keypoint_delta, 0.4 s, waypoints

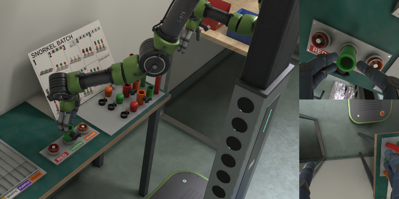R 296 1012 1736, 0 100 0, -60 0 -80, 126, tips 0 -75 146, 12 74 147, -12 74 147. L -194 1137 1247, 0 100 -7, 31 7 95, 34, tips 0 22 142, 12 -29 146, -12 -30 146. Base. Camera 1984, 6 62 79, 99 -10 0

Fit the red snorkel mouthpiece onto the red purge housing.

R500501500i500500500m500500500 L572476607492500512514502497t500508503i500500500m500501500 B500500500
